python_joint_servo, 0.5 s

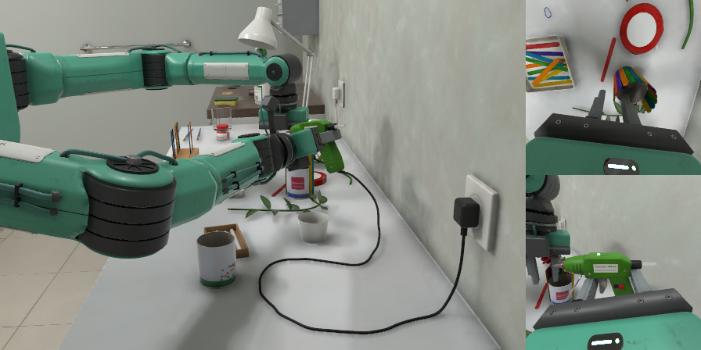R joints 77 4 -92 76 160 26 79, 734 241 181, 68 73 -3, 69 -63 37, 55. L joints 86 54 -86 84 88 -91 -74, 656 396 99, 0 0 -100, 97 -25 0, 30. Torso joints 511. Base. Camera 636 -801 438, -3 95 -30, 100 2 -4
right.servo_j([1.351, 0.069, -1.610, 1.324, 2.784, 0.456, 1.377])
right.gripper.move(0.055)
left.servo_j([1.503, 0.942, -1.496, 1.466, 1.531, -1.582, -1.300])
left.gripper.move(0.030)
torso.move(0.511)
base.move(0.000, 0.000, 0.000)

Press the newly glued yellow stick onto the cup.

left.servo_j([1.459, 0.938, -1.503, 1.438, 1.502, -1.536, -1.296])
